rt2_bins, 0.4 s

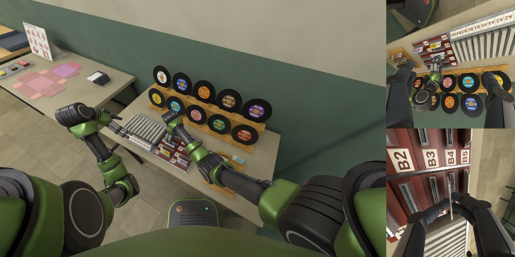R 530 151 93, -33 29 -90, -79 43 43, 0, tips 0 -9 145, 12 8 147, -12 7 147. L 502 362 315, 16 -42 -89, 82 56 -12, 126, tips 0 75 145, 12 -74 147, -12 -74 147. Base. Camera 105 1 878, 56 -1 -83, -2 -100 0

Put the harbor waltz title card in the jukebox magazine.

0 123 130 127 129 128 128 255 128 128 128 128 128 128 128 128 128 128 128 128 128 128 128 0 128 128 128 128 128 128 128 128 128 128 128 128
